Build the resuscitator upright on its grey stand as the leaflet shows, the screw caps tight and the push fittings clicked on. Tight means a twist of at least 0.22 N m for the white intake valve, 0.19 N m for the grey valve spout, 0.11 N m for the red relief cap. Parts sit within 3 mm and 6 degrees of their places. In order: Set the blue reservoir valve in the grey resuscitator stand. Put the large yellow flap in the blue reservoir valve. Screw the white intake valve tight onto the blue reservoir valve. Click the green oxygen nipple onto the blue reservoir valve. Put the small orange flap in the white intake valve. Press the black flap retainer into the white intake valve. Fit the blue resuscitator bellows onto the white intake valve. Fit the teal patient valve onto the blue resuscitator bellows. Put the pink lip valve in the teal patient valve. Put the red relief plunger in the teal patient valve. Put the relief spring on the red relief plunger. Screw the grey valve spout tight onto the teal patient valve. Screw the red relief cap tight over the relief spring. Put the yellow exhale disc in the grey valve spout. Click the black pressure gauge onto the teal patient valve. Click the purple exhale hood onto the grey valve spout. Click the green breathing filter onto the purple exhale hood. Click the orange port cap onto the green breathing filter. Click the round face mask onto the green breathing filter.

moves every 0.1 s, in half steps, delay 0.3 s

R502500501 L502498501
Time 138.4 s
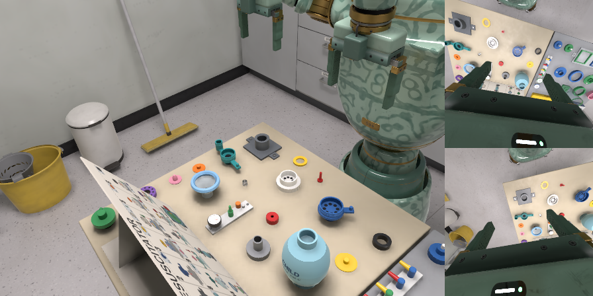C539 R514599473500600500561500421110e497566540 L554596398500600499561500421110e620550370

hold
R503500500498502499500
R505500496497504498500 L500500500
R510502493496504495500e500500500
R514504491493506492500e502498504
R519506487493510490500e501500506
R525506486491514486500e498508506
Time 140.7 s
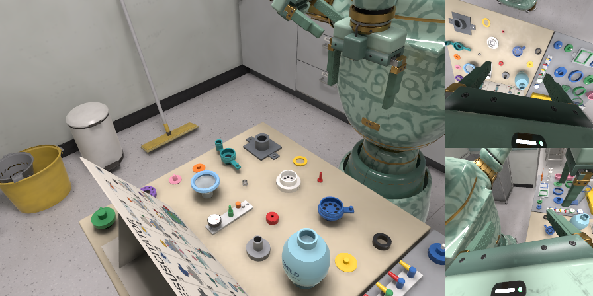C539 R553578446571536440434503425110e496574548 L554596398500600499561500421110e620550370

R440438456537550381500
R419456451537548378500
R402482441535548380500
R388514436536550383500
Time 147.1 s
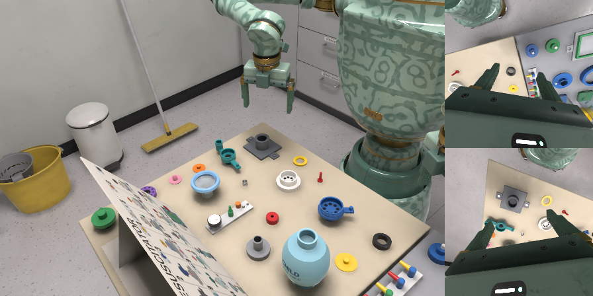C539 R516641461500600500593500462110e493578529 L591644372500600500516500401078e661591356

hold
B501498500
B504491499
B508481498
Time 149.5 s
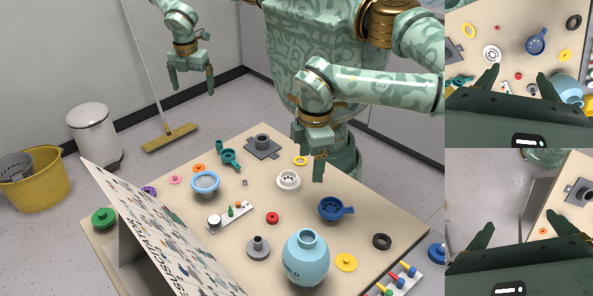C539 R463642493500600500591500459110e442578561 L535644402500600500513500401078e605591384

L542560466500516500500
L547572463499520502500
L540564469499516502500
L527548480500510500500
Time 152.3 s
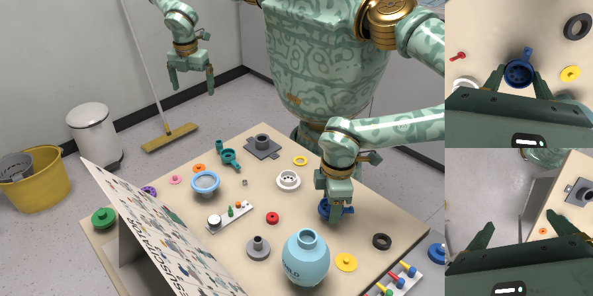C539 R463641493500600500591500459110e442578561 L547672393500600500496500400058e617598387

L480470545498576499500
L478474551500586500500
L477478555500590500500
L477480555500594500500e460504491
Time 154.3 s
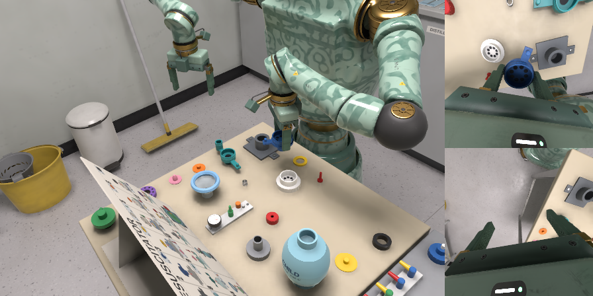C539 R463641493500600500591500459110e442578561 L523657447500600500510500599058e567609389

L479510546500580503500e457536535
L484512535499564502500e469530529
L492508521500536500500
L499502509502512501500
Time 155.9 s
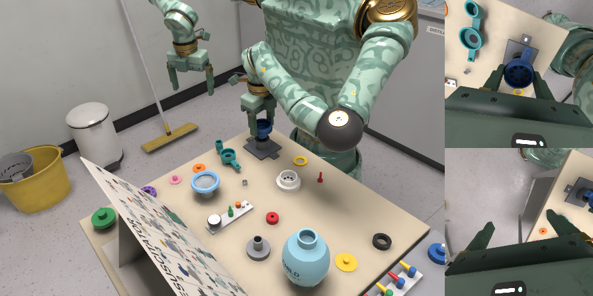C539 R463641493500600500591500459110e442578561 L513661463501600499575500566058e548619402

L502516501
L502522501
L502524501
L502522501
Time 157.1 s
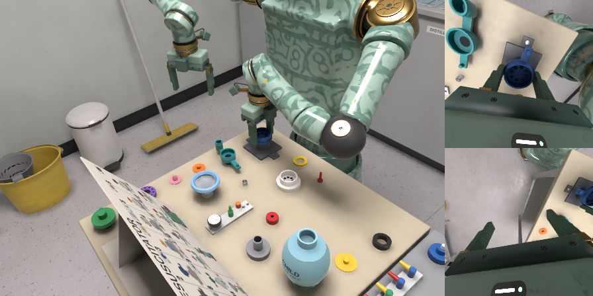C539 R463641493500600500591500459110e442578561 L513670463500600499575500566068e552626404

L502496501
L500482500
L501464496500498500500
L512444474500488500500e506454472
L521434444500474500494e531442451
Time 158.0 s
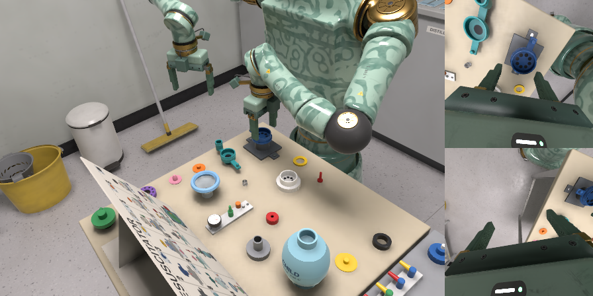C539 R463641493500600500591500459110e442578561 L515658455500600499565501576062e558615395

L544514379499446502500
L542514377498446499494
L541512379498446499500
L541510379500446500494
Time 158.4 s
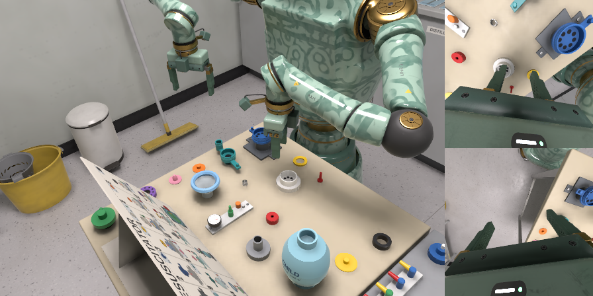C539 R463641493500600500591500459110e442578561 L525659429500600500530500595050e586612386

L541510379499446502500
L541512379497446500494
L542516377498446499500
L541518379500446500494
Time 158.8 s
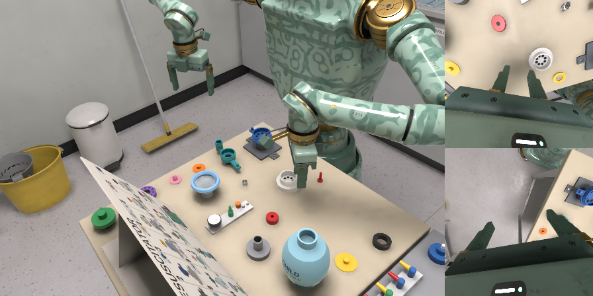C539 R463641493500600500591500459110e442578561 L534662403500600500490500600038e606606386

L540520383499448502500
L535520397497454500500
L528524421498466499500
L518526449500476500500
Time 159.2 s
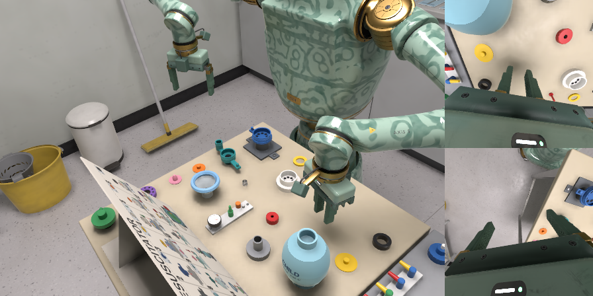C539 R463641493500600500591500459110e442578561 L543665377500600500452500588026e614602387

L508516476
hold
L499500502497500500500
hold
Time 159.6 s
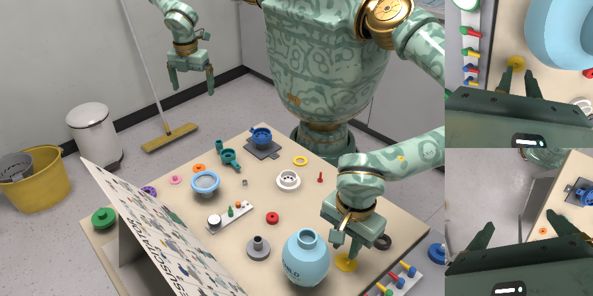C539 R463641493500600500591500459110e442578561 L548671361500600500432500574026e614603388

L499500502
hold
hold
L505502506500490500500
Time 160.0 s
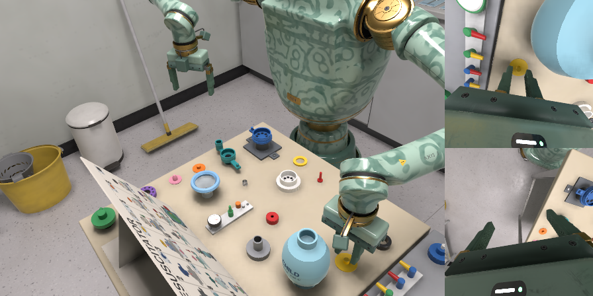C539 R463641493500600500591500459110e442578561 L548671361500600499432501574026e614603388

L510506510503482500500
L508510506
L503514502500496500500
L502522501
L502526501
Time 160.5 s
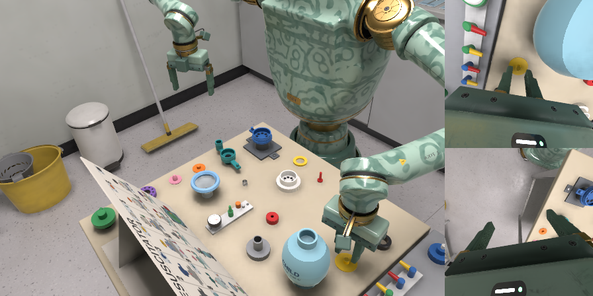C539 R464641493500600500591500459110e442578561 L549672362500600500427500568026e615603388

L500520500
L499510502500500500497
hold
L502498501500500500497
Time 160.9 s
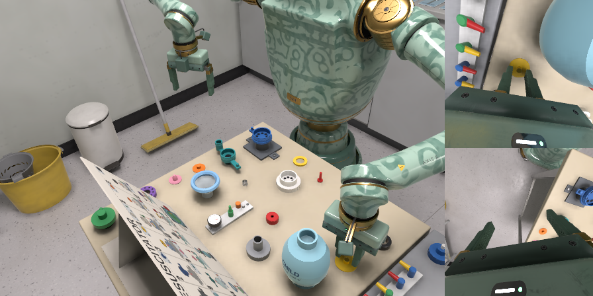C539 R464641493500600500591500459110e442578561 L550677362500600500426500568026e615605388

hold
L500498500500500500497
hold
L500500500500500500497
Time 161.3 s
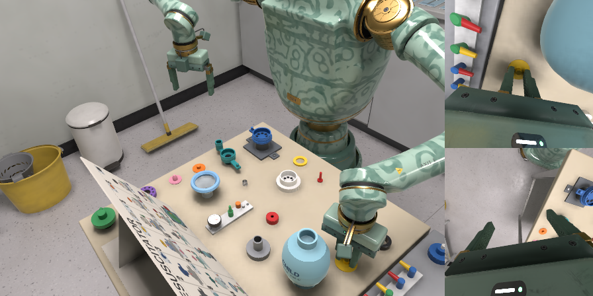C539 R464641493500600500591500459110e442578561 L549677362500600500426500568020e615605388

hold
L502498501500500500497
L502498501
L500498500499500502497
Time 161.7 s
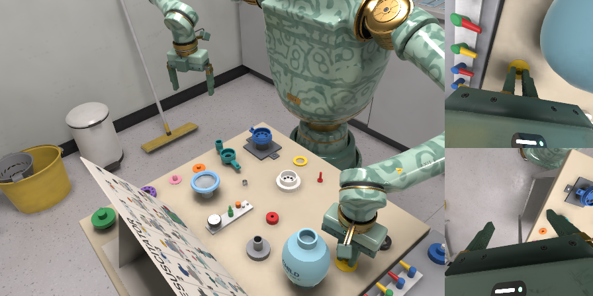C539 R463641493500600500591500459110e442578561 L549677362500600500426500568014e614605388

hold
L500498500500500500500
L502492501
L500484507
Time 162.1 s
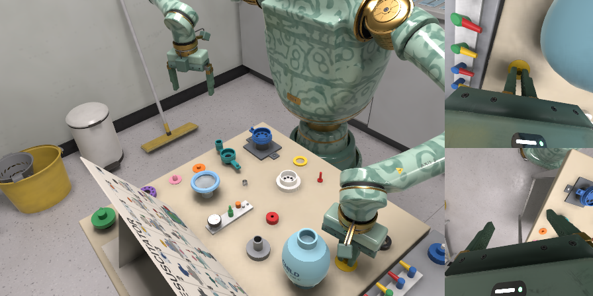C539 R463641493500600500591500459110e442578561 L549677362500600500426500568011e615605388

L490462535
L478446568500498500500
L469454596
L465472613501498498500
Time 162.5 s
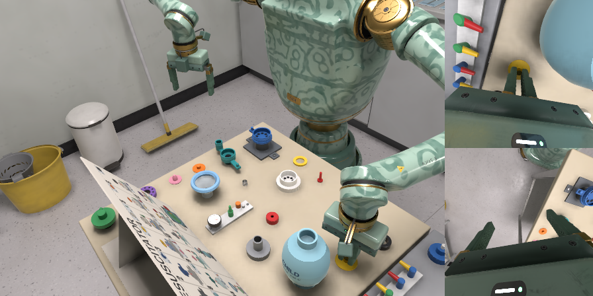C539 R464641493500600500591500459110e442578561 L548673365500600500426500568011e615603388

L461476622
L459474624
L463474622501498498500
L462476623
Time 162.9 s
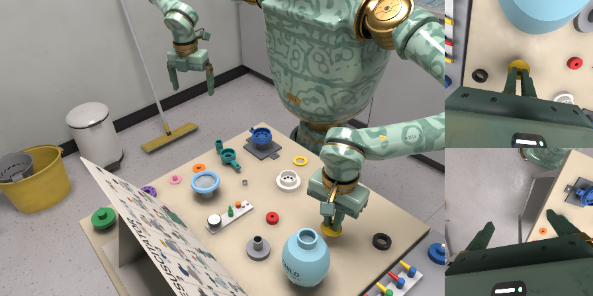C539 R464641493500600500591500459110e442578561 L541666388500600499425500567011e613604387

L461478622503498500500
L461480622503498500500
L462482621501498498500
L462484621500498500500
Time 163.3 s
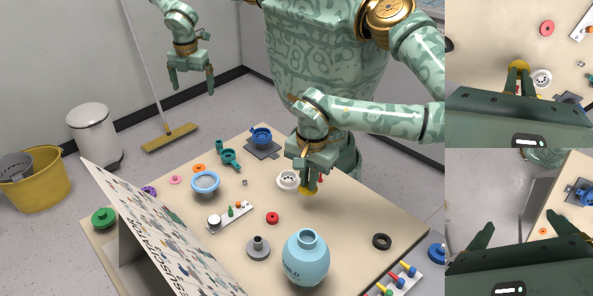C539 R464641493500600500591500459110e442578561 L532660414500600500424500566011e598608385

L461488622500498500500
L462492621
L462498616503498500500
L467502607503496500500
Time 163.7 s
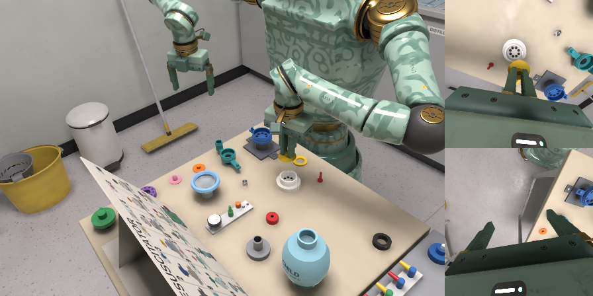C539 R463641493500600500591500459110e442578561 L524657436500600499424501565011e572610388

L474508583
L482512559
L490508530
L497502510
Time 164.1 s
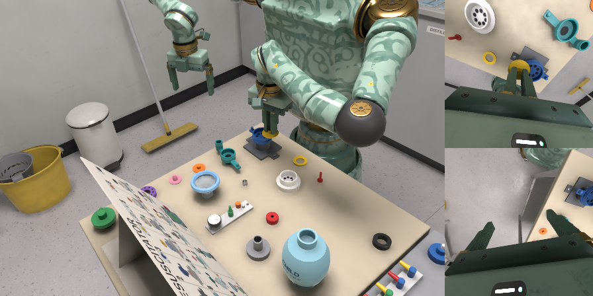C539 R463641493500600500591500459110e442578561 L517657460500600499423501563011e549609398

hold
hold
L493502492
L486506485
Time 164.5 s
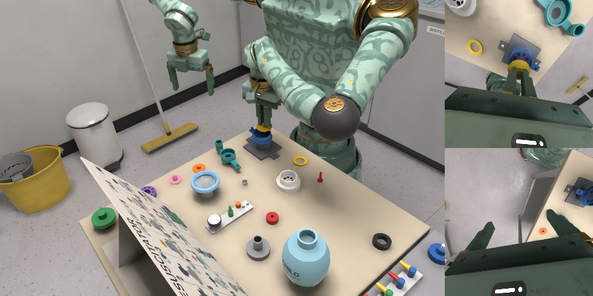C539 R463641493500600500591500459110e442578561 L515659466500600500423500563011e546610401

L488508489
L497508498
L500510500499500502500e502516504
L500512500e505518504
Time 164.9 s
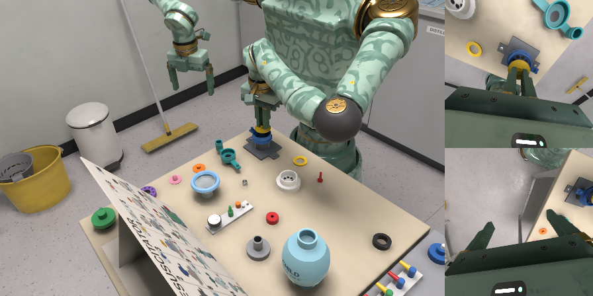C539 R463641493500600500591500459110e442578561 L513660464500600501422500563011e547612400

L500516500
L502516501
L502514501
L500510500
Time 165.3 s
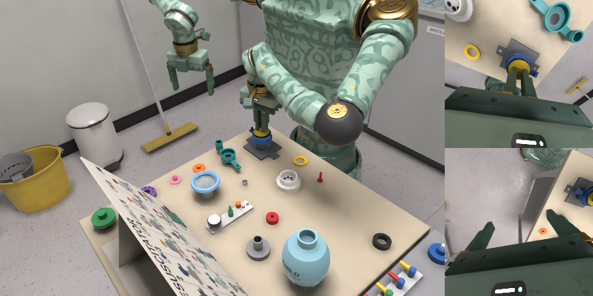C539 R463641493500600500591500459110e442578561 L512662464500600500422500563011e548615401

hold
hold
hold
L502498501500500500506
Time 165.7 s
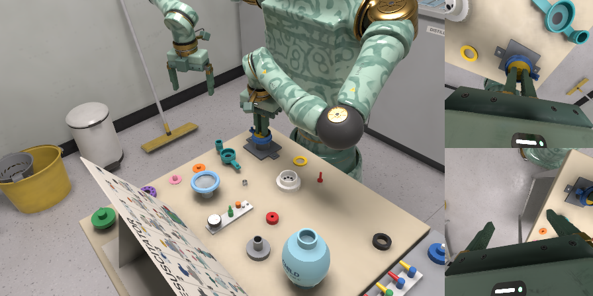C539 R463641493500600500591500459110e442578561 L513665464500600500422500563011e548617401

hold
hold
hold
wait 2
R511506495490490503500 L500492500
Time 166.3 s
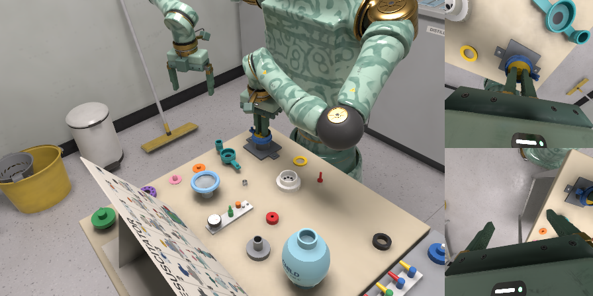C539 R463641493500600500591500459110e442578561 L513665464500600500422500563017e548617401

R529518487476472510500 L500480500
R551532478459456512460 L507470480500486500500
R567542469444444509460 L520468445500462500500
R578542465438436504460 L529482412500438500540
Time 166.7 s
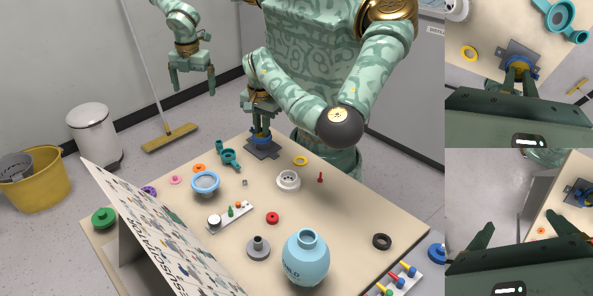C539 R466643492497600492595500468110e442581563 L513663464500600500422500563017e548615401

R586542466434432496460 L537504391501422498540e611486442
R590542469434434489466 L540520383501416498538e626498453
R590542472437434481500 L539528385498418499500
R580536479445442480500e522544531 L532528402498432499500
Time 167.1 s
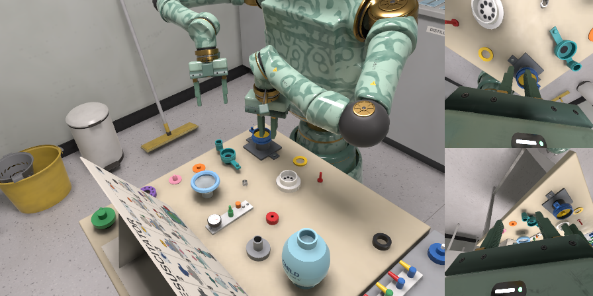C539 R485654484512584447598498520034e444601575 L519661443500600501402500518060e564609390

R562530486455454480500e509524504 L524522426500450500500
R540520489472470484500 L516514455500468500500
R515508493488488493500 L506504482
L501500496498498499500
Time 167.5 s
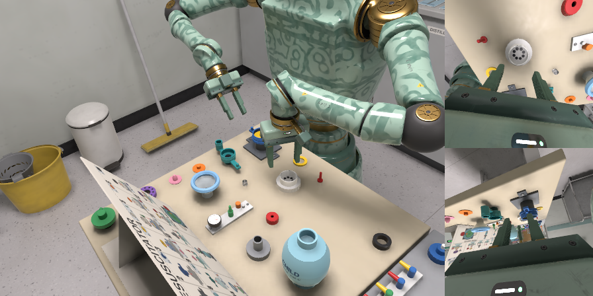C539 R499661480544560433584499554034e449612582 L525666426500600501403500475060e585608385

hold
hold
R507514490 L502508504
R515526479498502499500 L505520506
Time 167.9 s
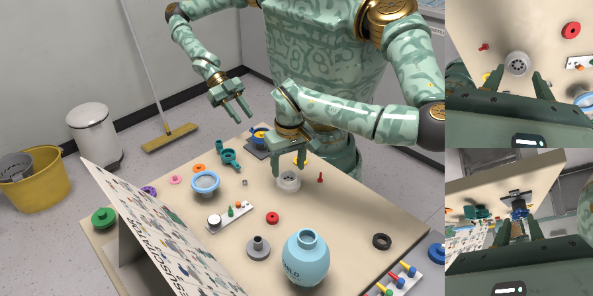C539 R501662479549555432581500559034e449613581 L526666423500600500405500470060e587608385

R523530472 L504534505
R523526472500500500500 L502538501
R515516479 L502526501
R507508490500500500496 L500510500499500502496
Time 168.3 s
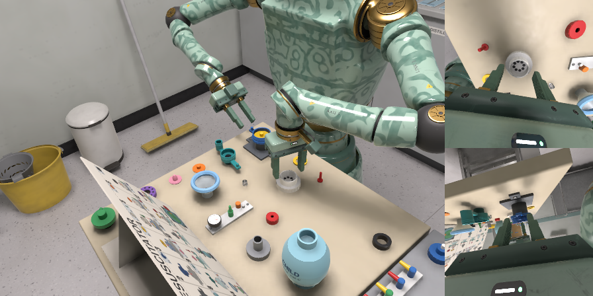C539 R505667475549554432581500558034e450618577 L527672424500600500405500470060e588610386

R504502498
L502500501
hold
L500500500500500500496
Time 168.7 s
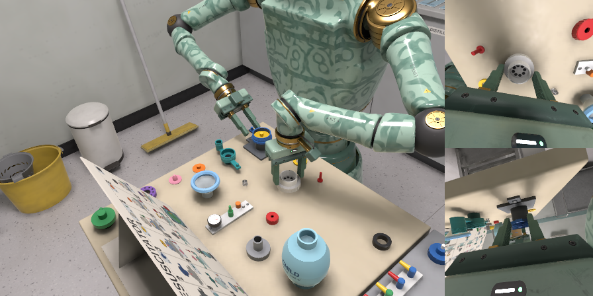C539 R506669473549554432581500559034e450621573 L527674424500600500405500470060e588612386

hold
R500498500500500500496 L500498500500500500496
hold
R500500500500500500496 L502500501500500500496
